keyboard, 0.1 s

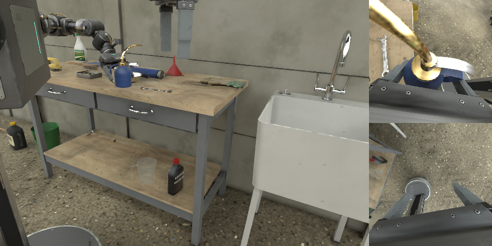R -19 40 453, 0 100 0, 31 0 -95, 110. L -285 229 1079, 52 70 -48, -68 0 -73, 102. Camera 1215, 1 39 92, 100 -3 0

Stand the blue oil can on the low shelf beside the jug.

L> a7 f16 s15 e2 x10
